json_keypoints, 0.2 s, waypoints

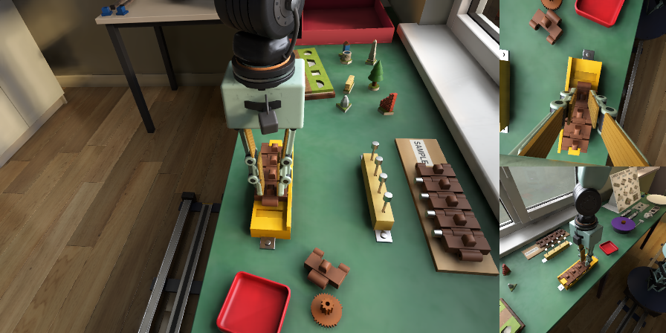R 688 196 71, 1 0 -100, -79 61 0, 27. Base. Camera 467 -161 527, 32 64 -70, 85 -52 -8
{"arm": {"points": [687.7, 195.6, 190.9, 707.0, 181.3, 71.0, 669.8, 210.3, 70.8]}, "base": [0.0, 0.0, 0.000]}

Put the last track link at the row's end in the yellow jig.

{"arm": {"points": [687.3, 191.2, 209.9, 706.9, 177.3, 90.0, 669.0, 205.3, 89.8]}, "base": [0.0, -0.1, 0.000]}
